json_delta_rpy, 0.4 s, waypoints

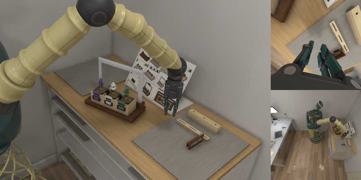R 724 -524 153, -1 0 -100, 62 -78 -1, 24. Base. Camera -118 -1201 915, 57 63 -53, 76 -65 4

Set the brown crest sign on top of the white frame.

{"arm": {"position": {"x": 28.6, "y": -96.4, "z": -20.4}, "rotation": {"roll": 0.1, "pitch": -0.4, "yaw": -26.6}}}
